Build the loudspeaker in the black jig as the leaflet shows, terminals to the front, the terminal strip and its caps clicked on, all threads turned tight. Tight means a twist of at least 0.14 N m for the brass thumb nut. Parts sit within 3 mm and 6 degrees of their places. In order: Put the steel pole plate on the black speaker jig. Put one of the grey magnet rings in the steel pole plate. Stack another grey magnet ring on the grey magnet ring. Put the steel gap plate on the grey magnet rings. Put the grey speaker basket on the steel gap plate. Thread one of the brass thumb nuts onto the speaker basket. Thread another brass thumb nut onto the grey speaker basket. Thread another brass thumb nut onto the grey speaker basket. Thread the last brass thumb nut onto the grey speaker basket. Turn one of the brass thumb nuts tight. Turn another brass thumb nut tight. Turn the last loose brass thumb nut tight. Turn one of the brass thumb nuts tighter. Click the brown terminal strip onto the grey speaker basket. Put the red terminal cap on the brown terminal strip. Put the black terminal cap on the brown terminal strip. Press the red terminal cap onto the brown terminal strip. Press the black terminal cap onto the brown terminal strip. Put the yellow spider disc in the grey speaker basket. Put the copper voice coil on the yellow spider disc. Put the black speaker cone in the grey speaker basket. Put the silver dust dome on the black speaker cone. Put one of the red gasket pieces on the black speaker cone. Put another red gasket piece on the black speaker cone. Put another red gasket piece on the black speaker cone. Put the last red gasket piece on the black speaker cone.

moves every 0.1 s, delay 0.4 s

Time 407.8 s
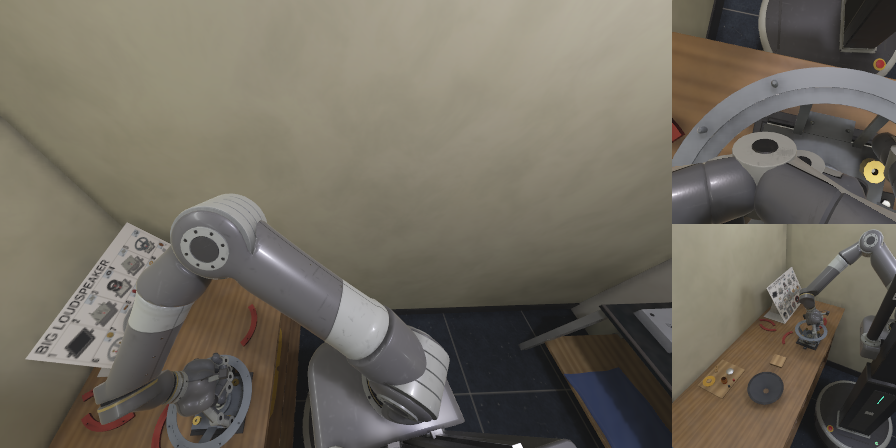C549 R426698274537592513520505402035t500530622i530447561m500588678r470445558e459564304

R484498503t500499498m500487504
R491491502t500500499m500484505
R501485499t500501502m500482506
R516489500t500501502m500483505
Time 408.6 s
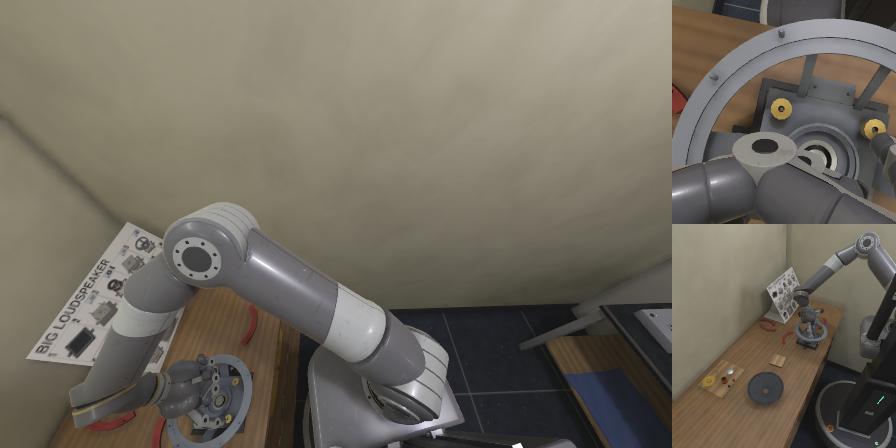C549 R422694273537592512520505402021t500530624i530447561m500575681r470445558e458564302

Rt500501502
R500498500t500500499
R495491499
R489481498t500500499
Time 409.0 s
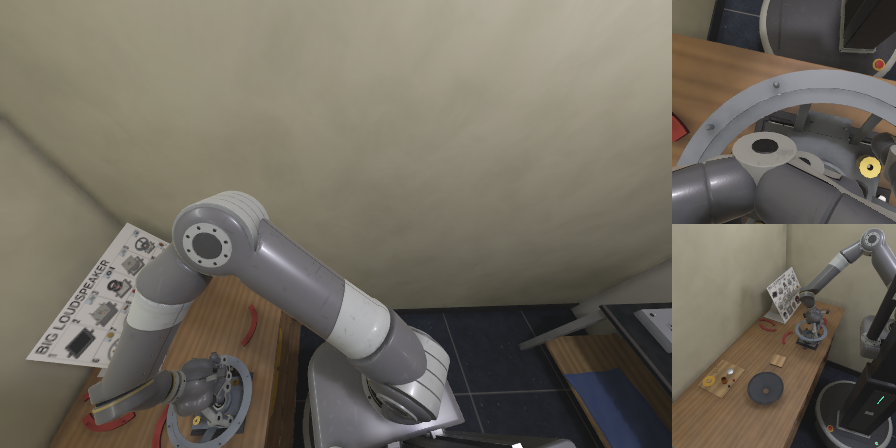C549 R427694274537592513520505402033t500529623i530447561m500586679r470445558e461562304

R487472497t500501501
R489467497501501500500t500501501
R494469496505509503500t500500499
R499474496511519506500t500499499
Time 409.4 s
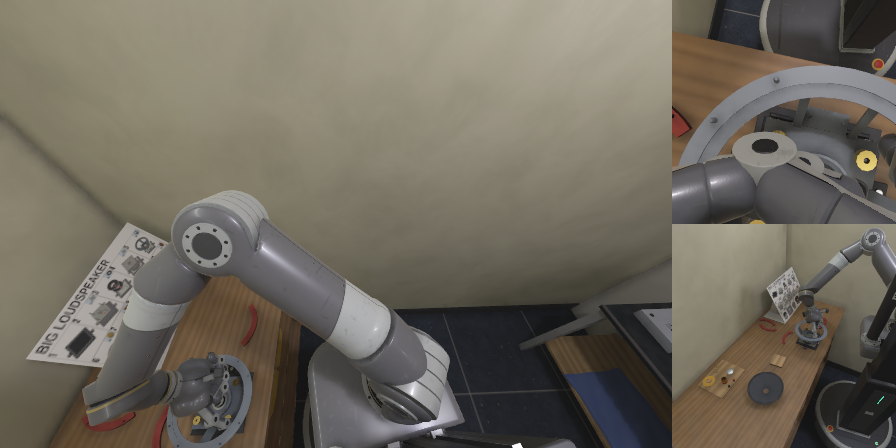C549 R423689273537592513520505402033t500529622i530447561m500586678r470445558e461561303

R502483495515527509500t500499500
R502491494516532511500t500500502
R502495493516533512500t500501501
R503497494516533512500t500500499
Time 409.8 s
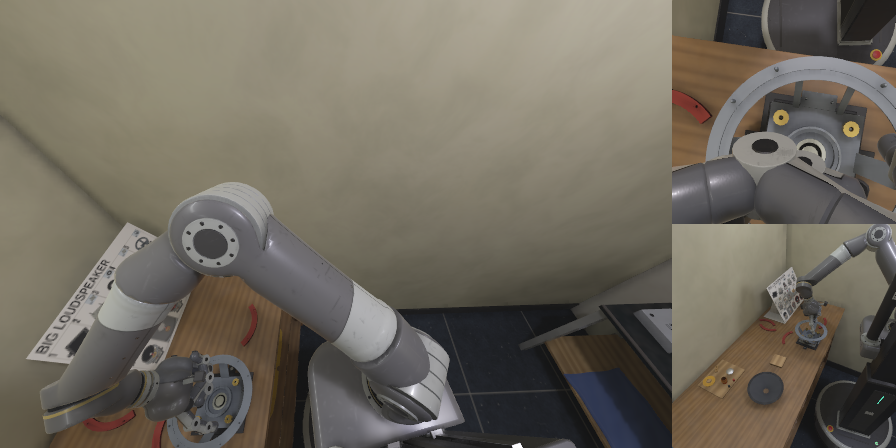C549 R421676272534593516500517401033t500530622i530447561m500586678r470445558e466553299

R503498493515533513500
R502499493514533514500t500499500
R502500494513533515500t500500502
R503501494512533516500t500501501
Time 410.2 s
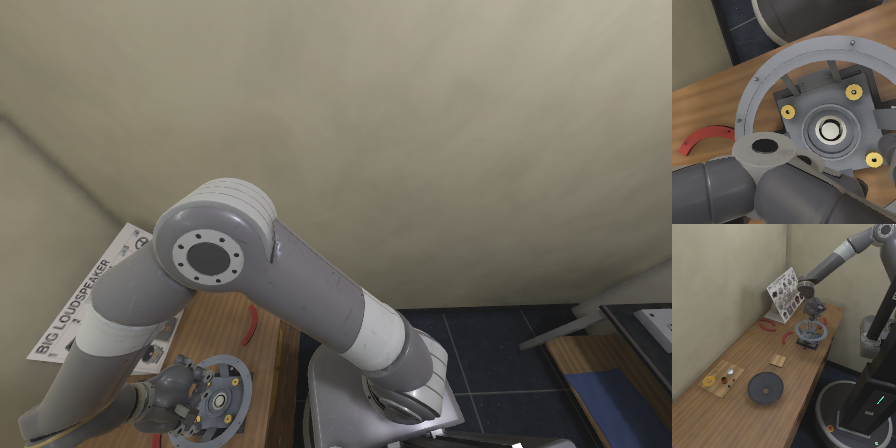C549 R422674269527593524449535421032t500530623i530447561m500586678r470445558e470547290

R503501493512533517500t500500499
R503503493511533517500
R502508493510533518500t500500499
R502515495509530517500t500500502
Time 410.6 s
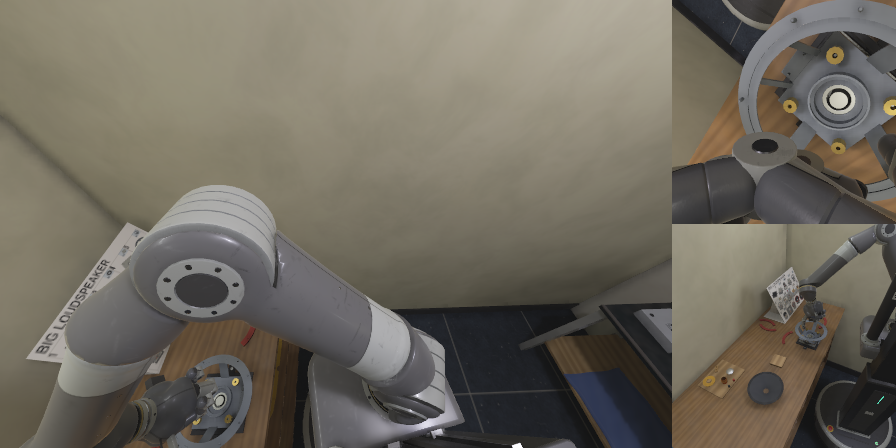C549 R422674267520593530415531458033t500530624i530447561m500586678r470445558e473543281

R500526498506519511500t500501502
R498536503t500500499
R497535506t500499498
R498527507t500500499e484515505
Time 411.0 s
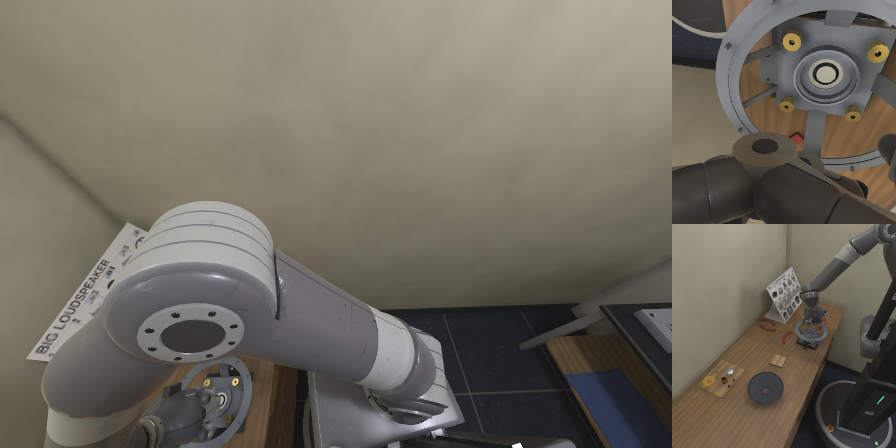C549 R423680264511592538401507512033t500530623i530447561m500586678r470445558e472542273

R499515504499500501500t500500502
Rt500501502
Rt500500499
Rt500499498
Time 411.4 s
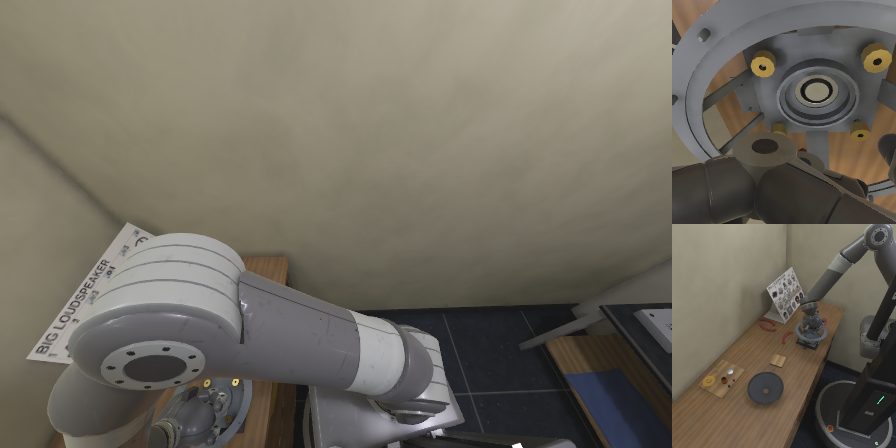C549 R422693266512592538401506515033t500529622i530447561m500586678r470445558e464550273

Rt500499500
Rt500500502
R501501500t500501501
R503506498t500500499
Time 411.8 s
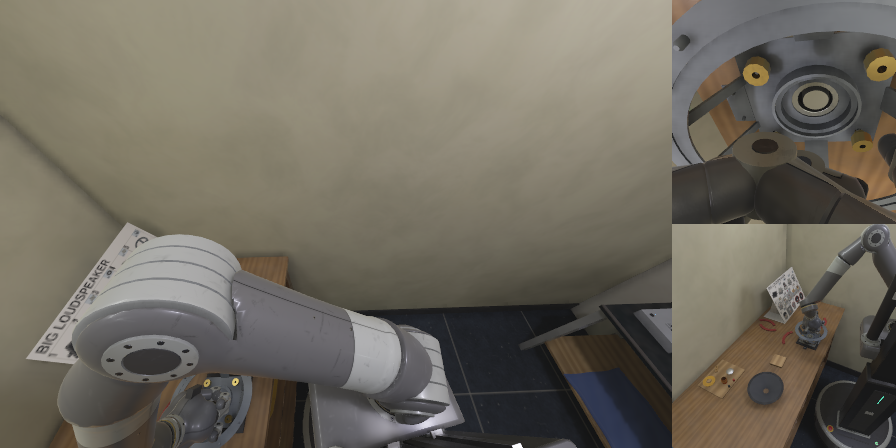C549 R422694266511592538401506515033t500530622i530447561m500586678r470445558e463551273

R506512497
R506511502t500500499
R505505509t500500502
R503501513t500501502
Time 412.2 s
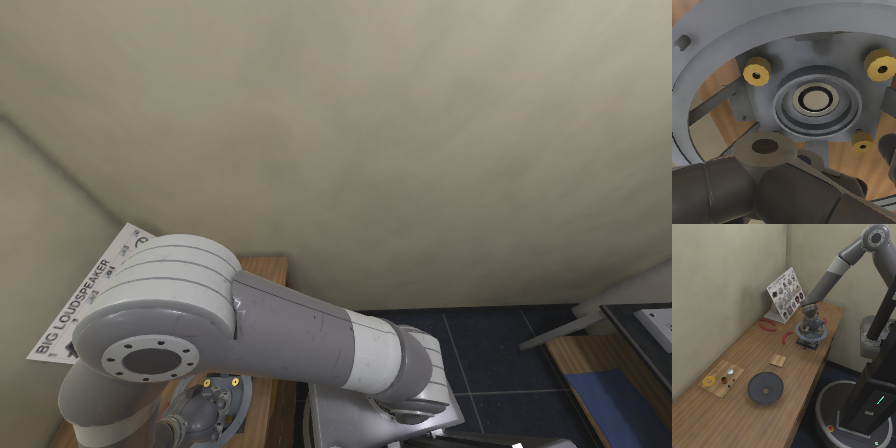C549 R423695266511592538401506515033t500530623i530447561m500586678r470445558e462551273

R502501515t500500499
R505501517m500496501
R508498517t500500499m500490503
R506491511t500500502m500483506
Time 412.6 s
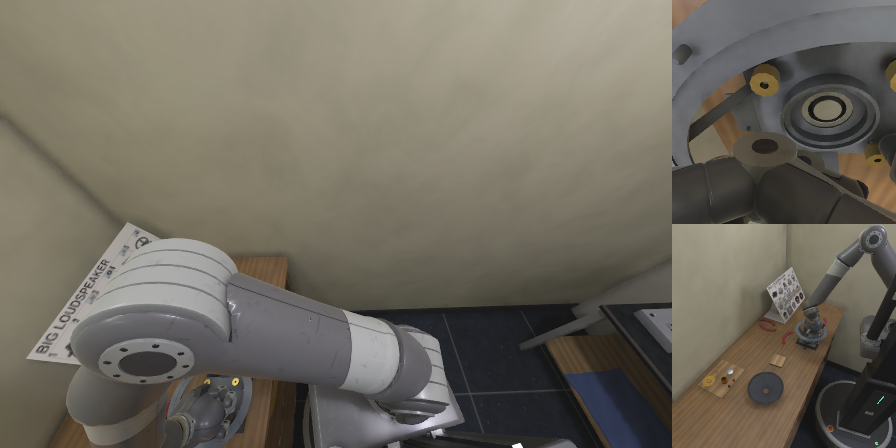C549 R424698268510592537401506513035t500530624i530447561m500589677r470445558e462552274

R500485501t500500502m500481507
R497489485t500500499
R495497472m500491502
R496501478t500500499m500496501
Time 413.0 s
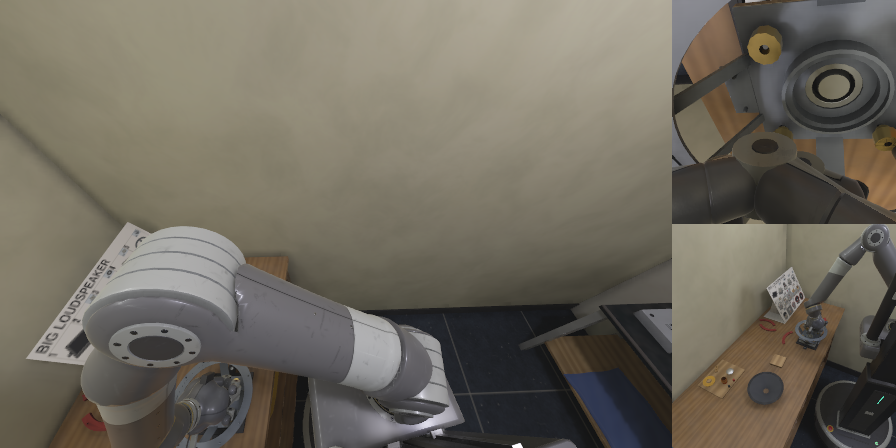C549 R426696274510592537401505514039t500530622i530447561m500592676r470445558e464550276

Rt500500502
R500500500t500500502
Rt500500499
Rt500499498
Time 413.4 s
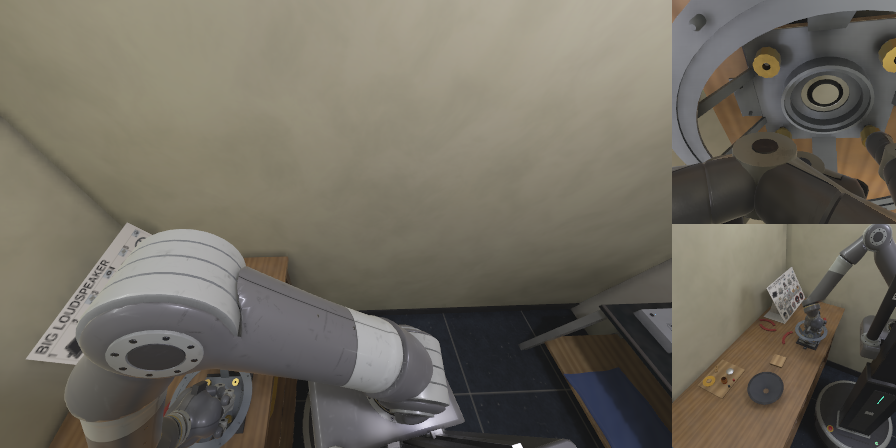C549 R424694266511592538401506514023t500530622i530447561m500576681r470445558e464550273

Rt500500499
R498503500t500500502
R494509500t500501502
R493511502t500500499
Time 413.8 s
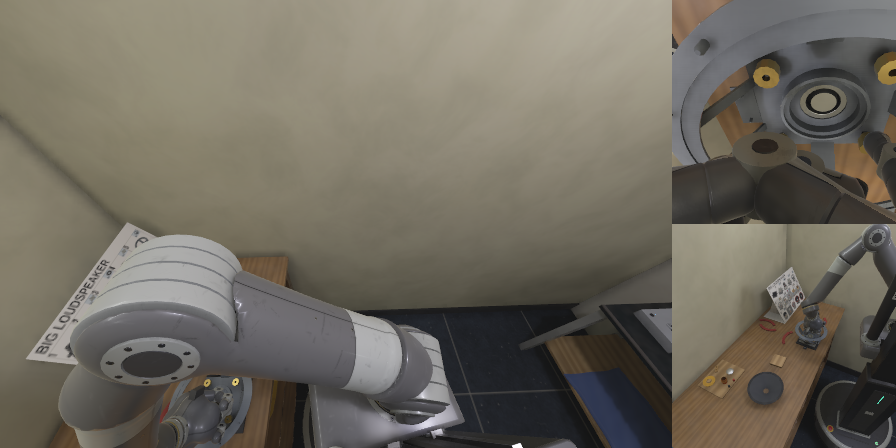C549 R424694266511592538401506515022t500530622i530447561m500576681r470445558e464550273

R497507507t500499498
R503502511t500499500
R509501513t500500502
R512501516t500501502
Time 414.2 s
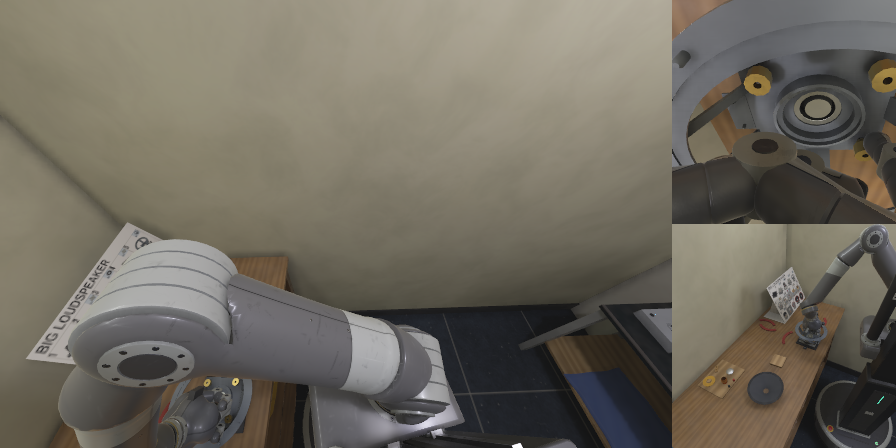C549 R422697266511592538401506514022t500530623i530447561m500576681r470445558e461553273

R513500519501502500500t500500499
R511495517
R506488509t500500499
R498487494t500501502
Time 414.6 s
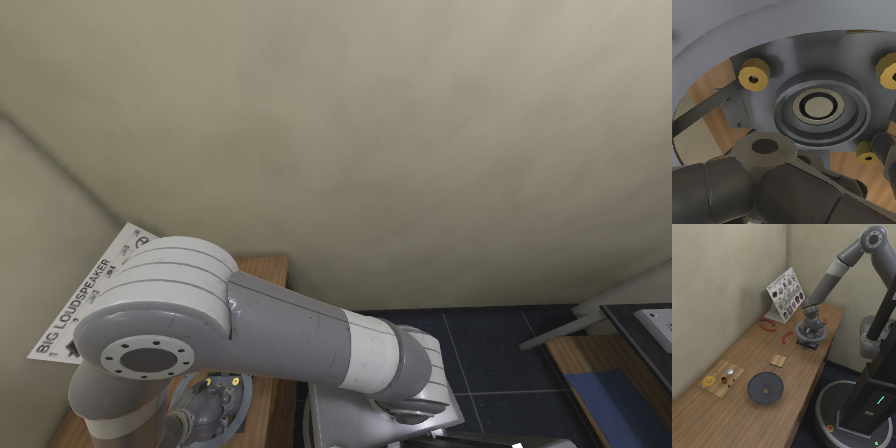C549 R424698271509592537401505512036t500530624i530447561m500590677r470445558e463551275

R490493477t500501501m500488503
R488502474t500500499
R493511485
R499512498t500499500
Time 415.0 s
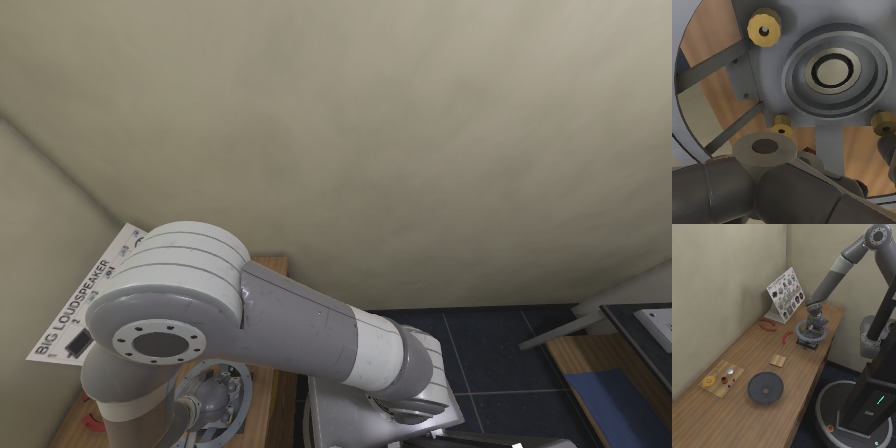C549 R424694273510592538401505514026t500530622i530447561m500579681r470445558e465549276

R502507507t500500502
R505502511t500500502
R509501513t500500499
R512501516
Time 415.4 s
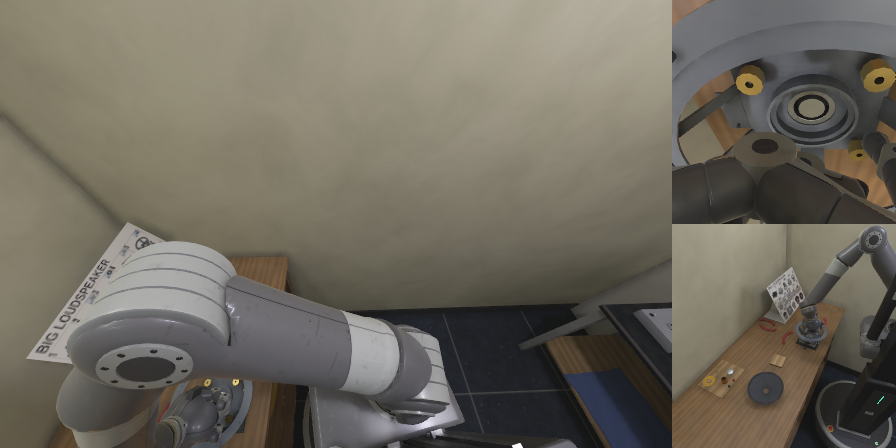C549 R421697266511592538401506514021t500530622i530447561m500574681r470445558e461553272

R513500519t500500499
R511495517t500500502
R506487510t500501502
R499486495t500500499
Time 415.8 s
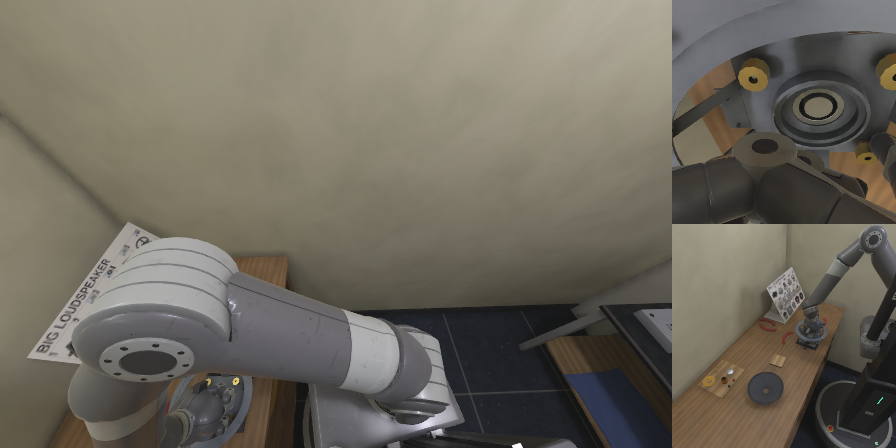C549 R424698270509592537401505511033t500530622i530447561m500586678r470445558e463551275

R490494478
R487503474t500500499
R493511484t500500502m500498501
R499512498t500500502
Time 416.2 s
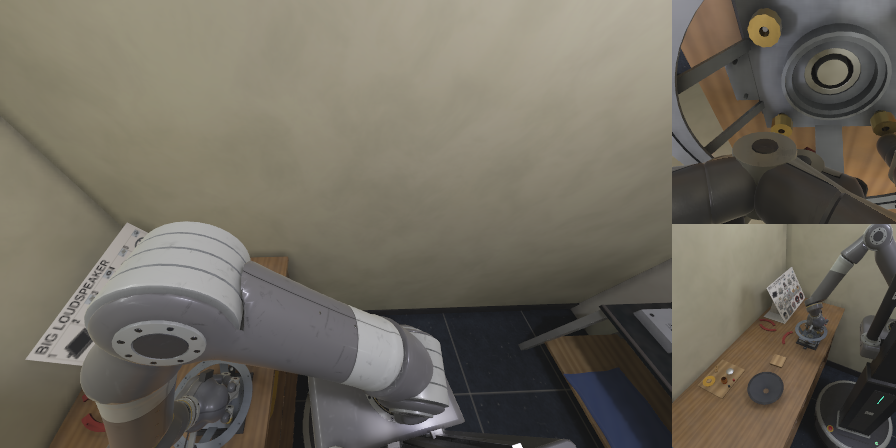C549 R424693272510592538401505514023t500530623i530447561m500576681r470445558e465548275

R502506507t500500499
R505502511
R509501513t500500499
R512501516t500500502
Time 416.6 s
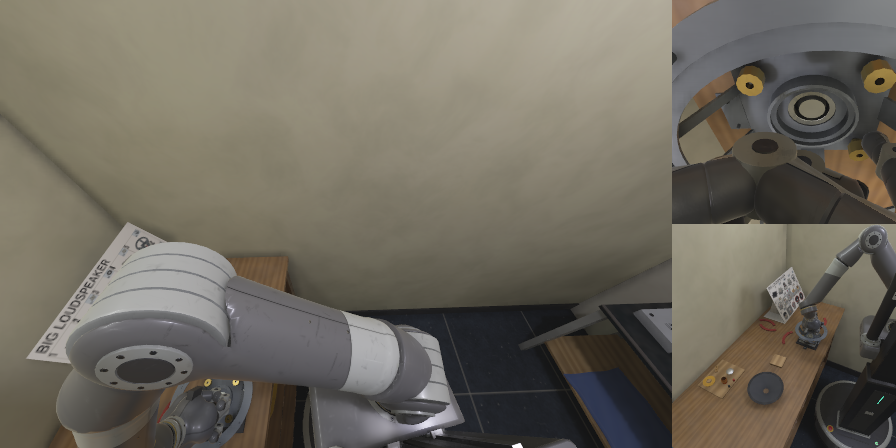C549 R421697266511592538401506514020t500530623i530447561m500574682r470445558e461553272

R513500519t500500502
R511495518t500500499
R506488511t500499498
R499487496t500500499
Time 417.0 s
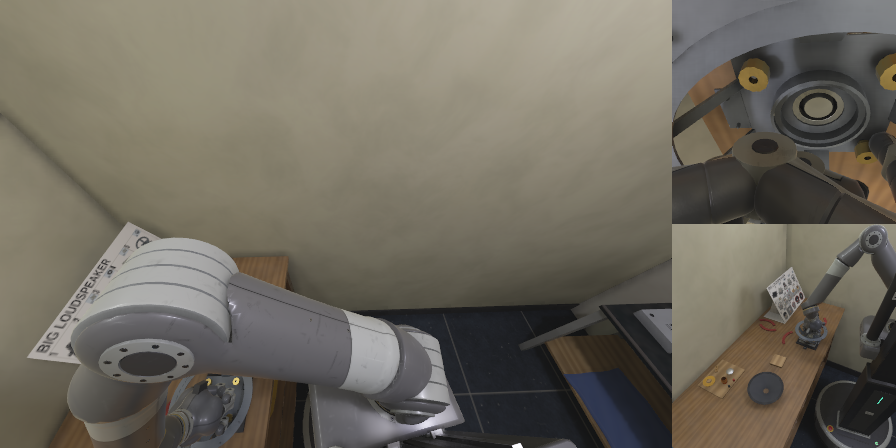C549 R424698270509592537401505511032t500530622i530447561m500586679r470445558e463551274

R491493478t500500502m500487503
R487502473t500501502
R493511483t500500499
R499512498t500499498
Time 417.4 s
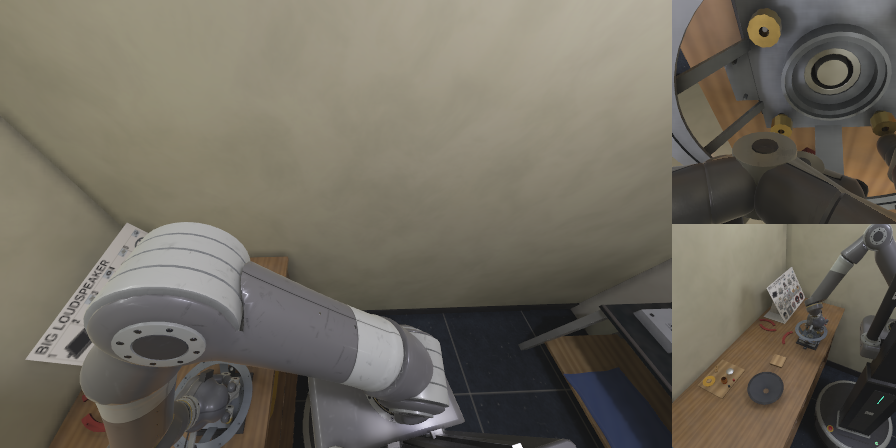C549 R424694273510592538401505514024t500529622i530447561m500577681r470445558e465549275

R502507507t500499500
R505502511t500500502
R509501513t500501502
R512501516t500500499
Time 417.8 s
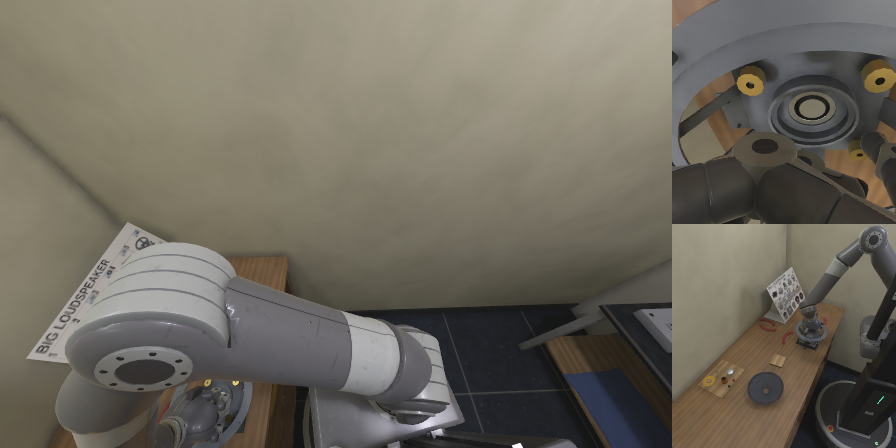C549 R422697266511592538401506514020t500530622i530447561m500573682r470445558e461553272

R513500520
R511496521t500500499
R506488515t500501501e507494509
R500487498t500501501
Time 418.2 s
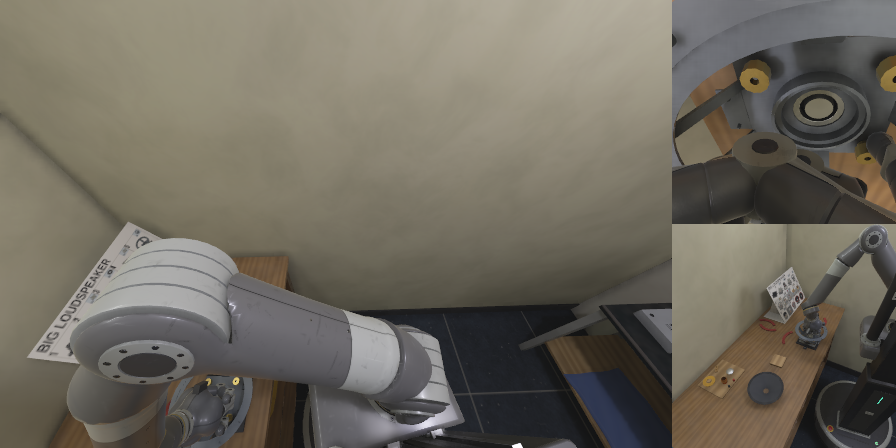C549 R424698269509592537401505511029t500530624i530447561m500582679r470445558e463551274

R490493478t500500499m500487504
R487503473t500499499
R493511483t500499500
R499512498t500500502
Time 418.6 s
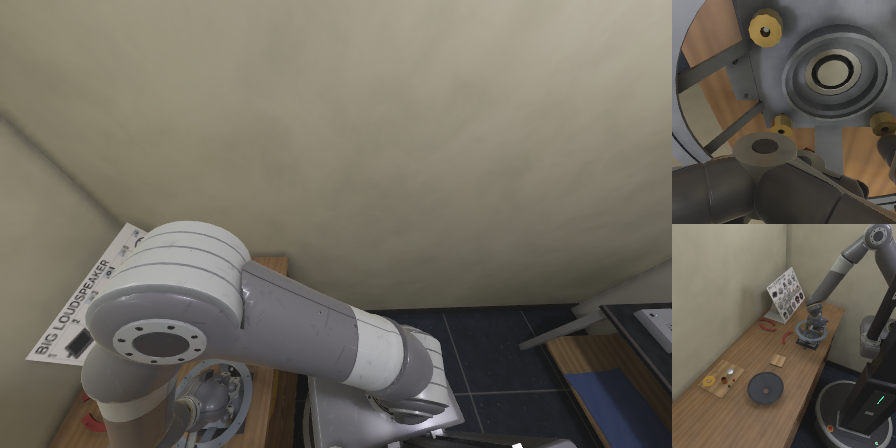C549 R424694273510592537401505513023t500530623i530447561m500576681r470445558e465549276

R502506507t500501501
R505502511t500500499
R509502513
R512501517t500499500
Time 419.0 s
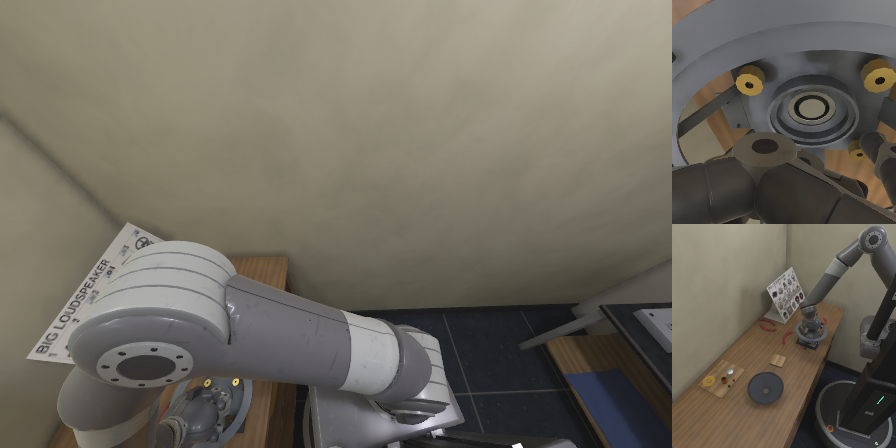C549 R421697266511592538401506514020t500530623i530447561m500573682r470445558e461553273

R513500521t500500502
R511496521t500501501
R506488515t500500499
R500486498
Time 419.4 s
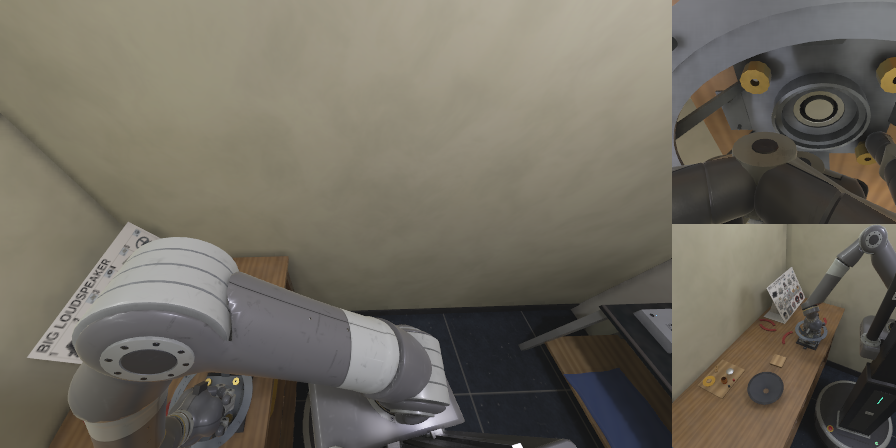C549 R424698270508592537401505510033t500529622i530447561m500585678r470445558e463551275

R491493478t500500499
R487500474t500501502
R493501485t500501502
Rt500500499
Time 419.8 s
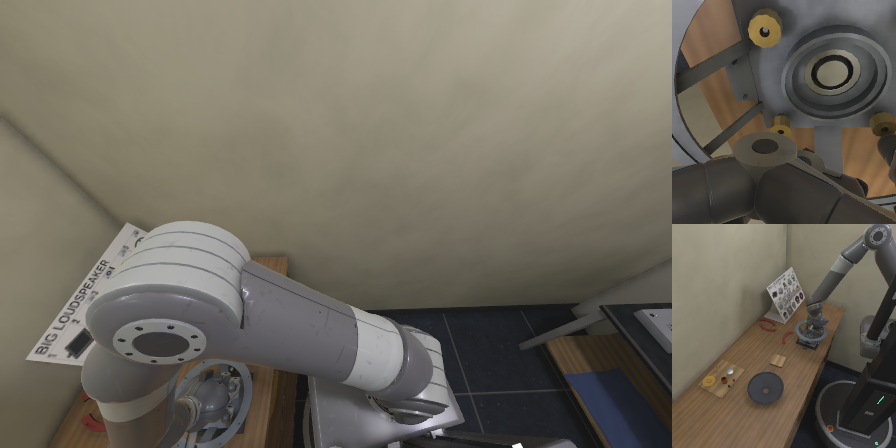C549 R424694273510592537401505513023t500530622i530447561m500577681r470445558e465549276

Rt500499498
Rt500499500
Rt500500502
R500501500t500501502
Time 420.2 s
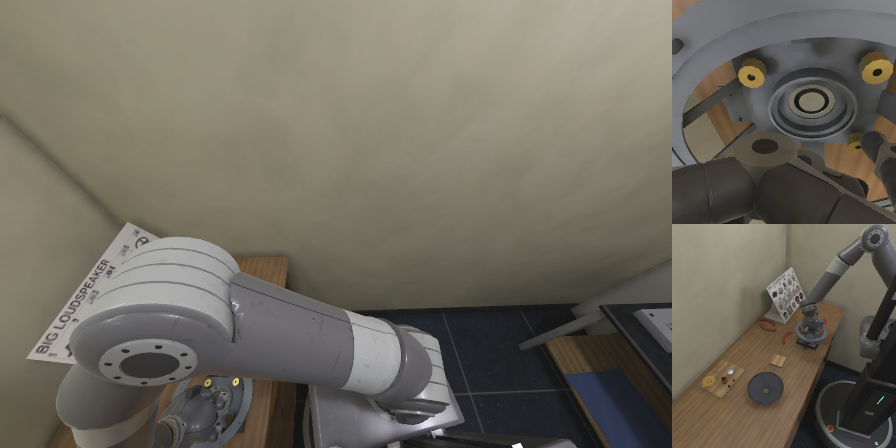C549 R422694266511592538401506514019t500531623i530447561m500573682r470445558e463551273

R499506500t500500499
R497512499
R498510503t500500499
R502504509t500500501
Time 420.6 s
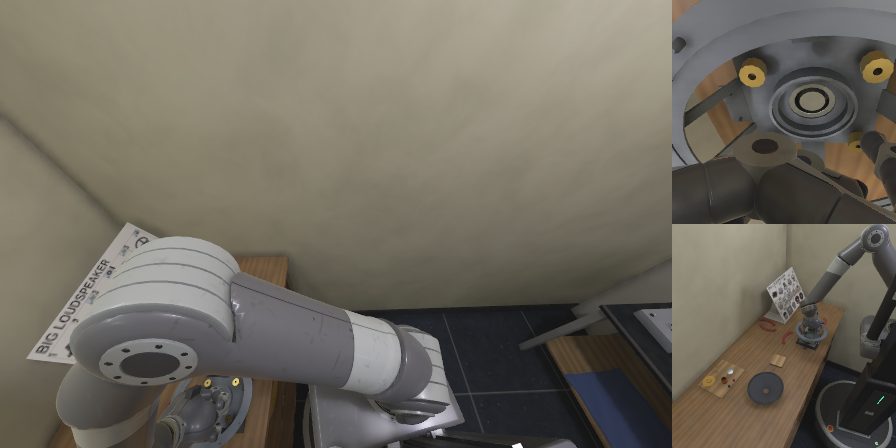C549 R421694266511592538401505514019t500530624i530447561m500573682r470445558e463551273

R509501513
R514501514t500500499
R515501517
R514499519t500499500
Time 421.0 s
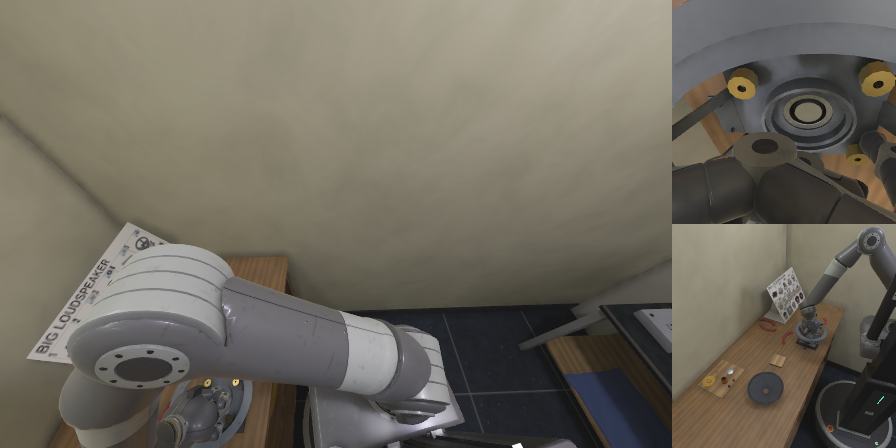C549 R421698268511592538401506514021t500530622i530447561m500574682r470445558e461553273

R510492514t500500502
R503485503t500500502
R493489485t500500499m500483505
R484498473
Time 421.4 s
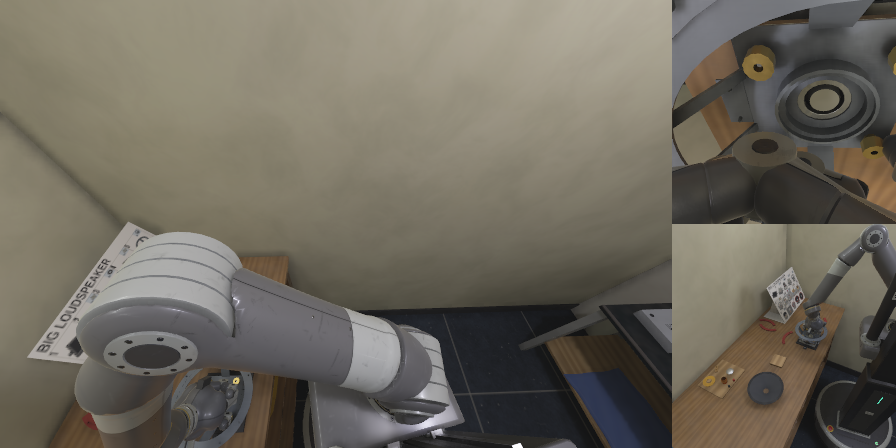C549 R425697274509592538401505512039t500529622i530447561m500592676r470445558e464550275

R487507479t500500499
R495513492t500501502
R501510503t500501502m500499500
R504504509t500500499
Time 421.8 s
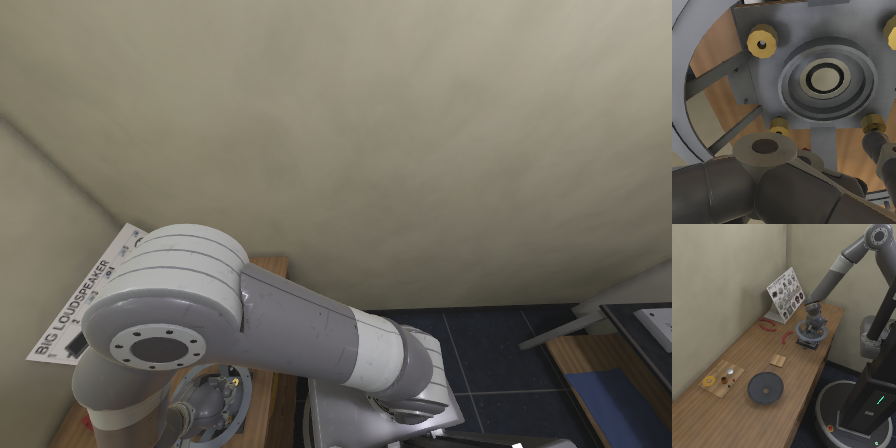C549 R421694267510592538401505514020t500530622i530447561m500573682r470445558e464550274

R508501512t500499498
R514502514t500499500
R516501517t500500502
R514498519t500501501
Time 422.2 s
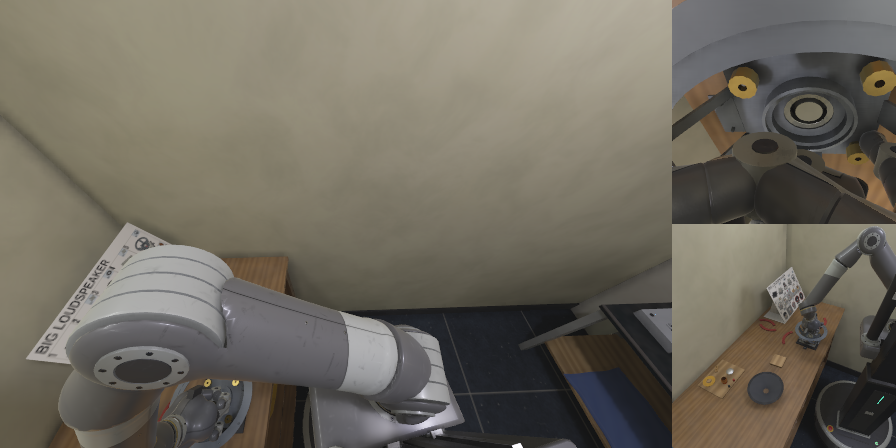C549 R421698267510592538401505514019t500530623i530447561m500573682r470445558e461553273

R509491516t500500499
R503486506
R493490486t500500499
R484498473t500500502
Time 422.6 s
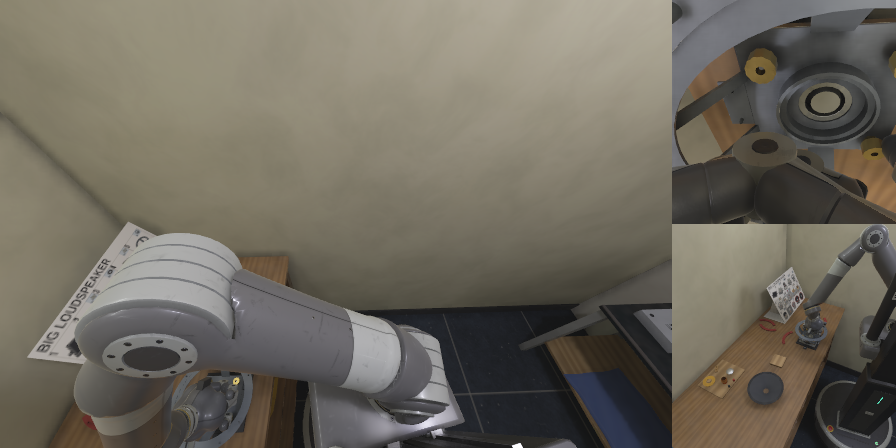C549 R425698272509592538401505511039t500530624i530447561m500593676r470445558e464550275

R487507479t500500501
R496513492t500500499
R501510503
R503504509t500500499
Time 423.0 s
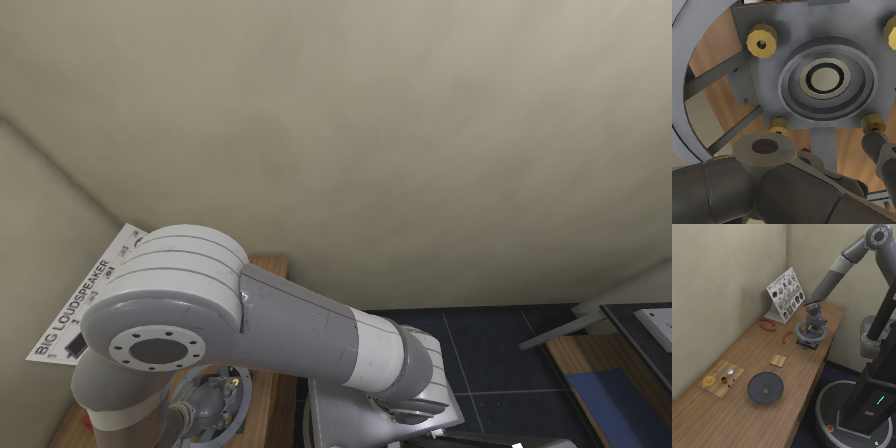C549 R422694268510592538401505514020t500530622i530447561m500573682r470445558e463550274

R508501512t500500502
R514502514t500500502
R516501518t500500499
R514498520t500499498
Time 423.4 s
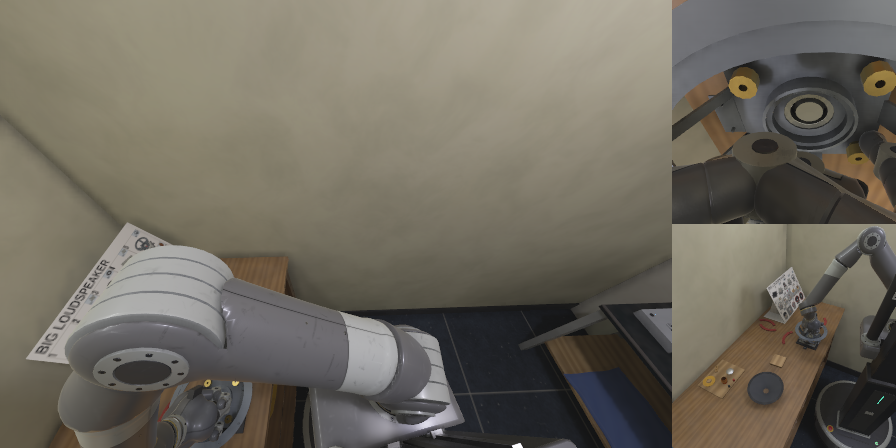C549 R421698268510592538401505513021t500529621i530447561m500574681r470445558e461553273

R509491516t500500499
R503486505t500500502
R493490486t500501502
R484498473t500500499
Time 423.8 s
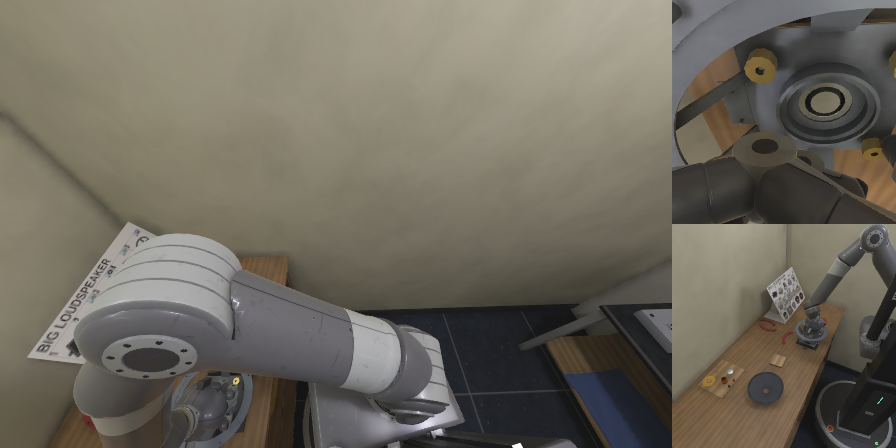C549 R425698272509592538401505511039t500530622i530447561m500593676r470445558e464550275

R487507478t500500498e486513493
R496512492t500499500
R501510504t500500502
R503504510t500500502m500499500
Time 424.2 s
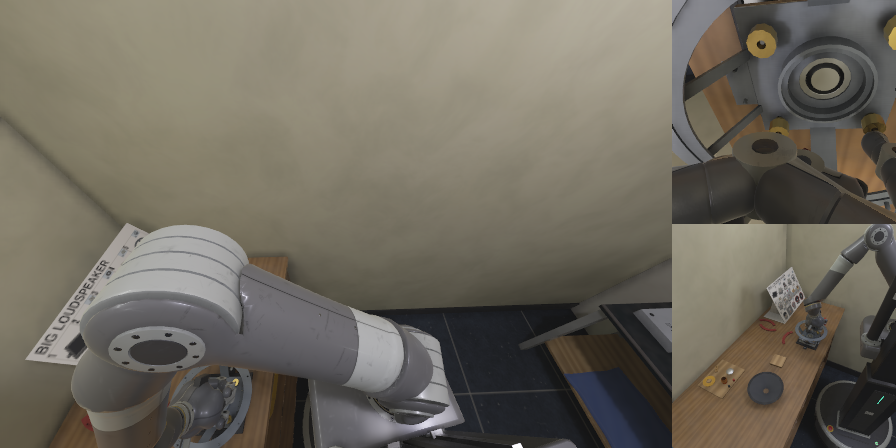C549 R421694267510592538401505514019t500530623i530447561m500572682r470445558e464550273

R508502512t500500499
R514502514
R516501518t500500499
R514498520t500501502m500490503
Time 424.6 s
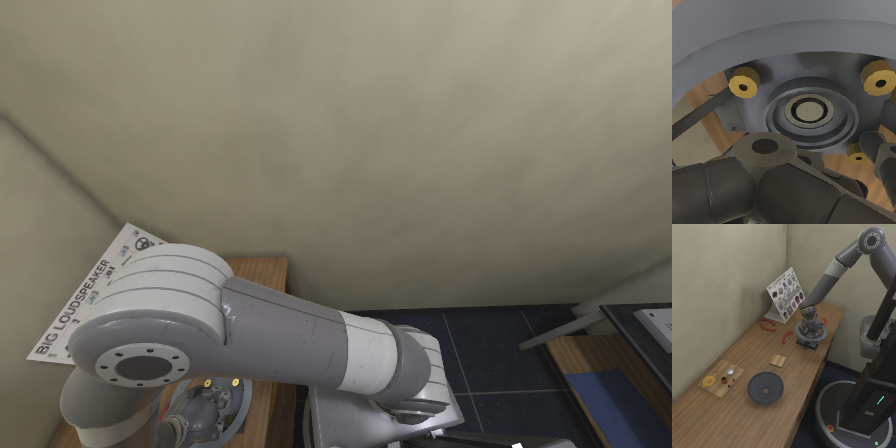C549 R421698267510592538401505514019t500530624i530447561m500573682r470445558e461553274

R509491517t500501502
R503485506t500500499
R494490487t500499498
R484498473t500499500
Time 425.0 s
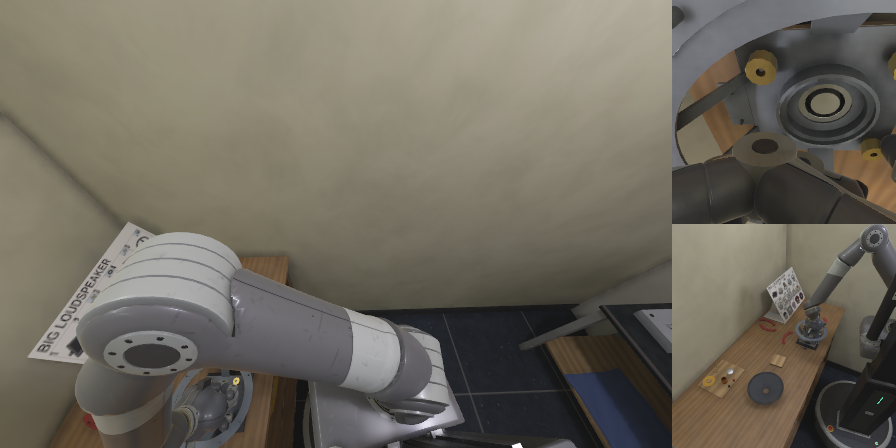C549 R425698272509592538401505511040t500530622i530447561m500593676r470445558e464550276

R487507479t500500502
R496513492t500501501
R501510503t500500499
R503504509
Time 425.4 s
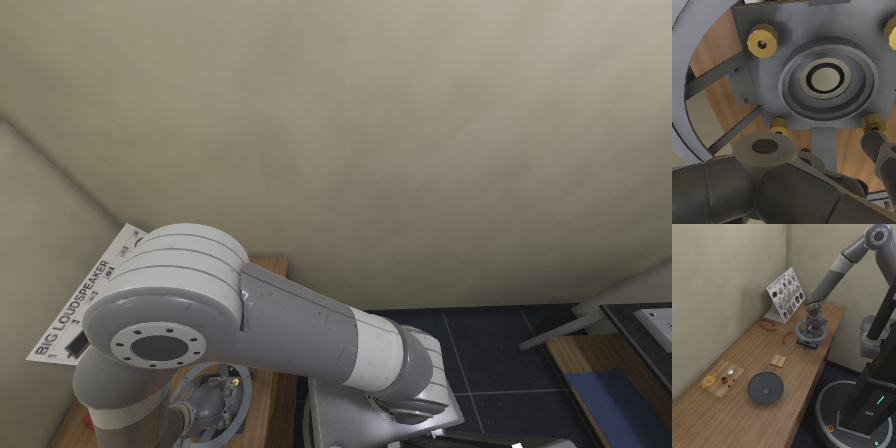C549 R421694267510592538401505514019t500529622i530447561m500572682r470445558e464550274

R508502512t500500499
R514502515t500500502
R516501518t500500501
R514499521t500500499
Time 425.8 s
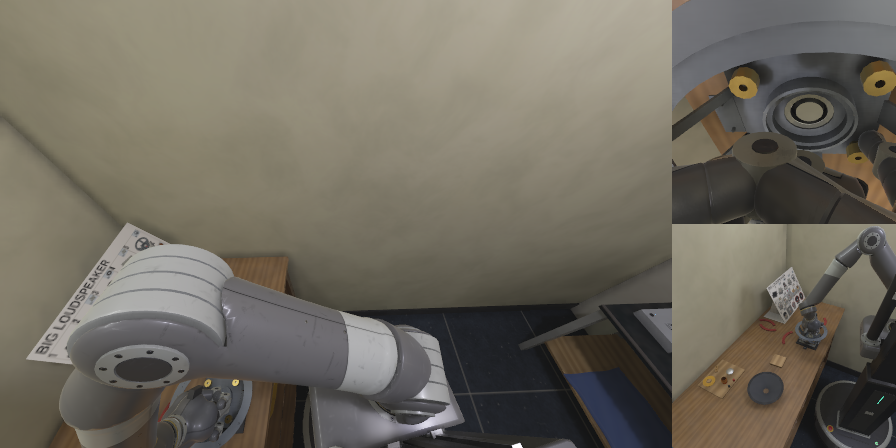C549 R421698267510592538401505514019t500530623i530447561m500572682r470445558e461553273

R509492518
R503485508t500500499
R494489488t500500502
R484497474t500500502
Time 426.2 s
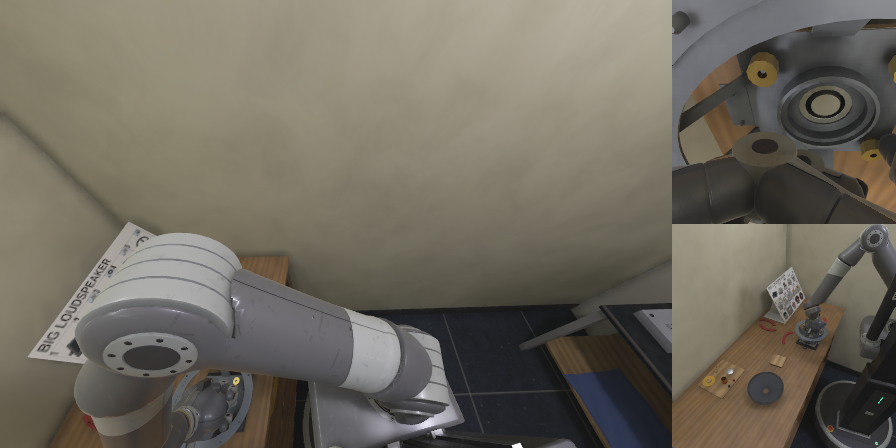C549 R425698272508592538401505510039t500530623i530447561m500592676r470445558e464550275

R487502479t500500499
R496501492t500499498
Rt500500499
Rt500500502
